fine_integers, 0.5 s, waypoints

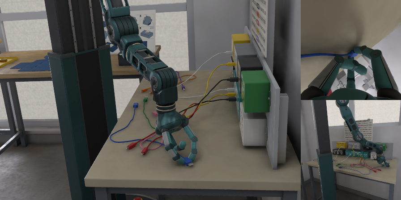R 534 -89 9, 62 -17 -77, 74 -19 64, 27, tips 0 29 107, 16 9 152, -15 8 151. Base. Camera 1245 -815 554, -72 62 -33, 67 74 -7
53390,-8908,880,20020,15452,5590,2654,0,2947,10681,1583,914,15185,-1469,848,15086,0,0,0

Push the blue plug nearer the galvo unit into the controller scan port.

49929,-6538,4989,19202,16720,6047,1222,0,2936,10659,-265,-156,14129,262,-154,14130,-2,0,3
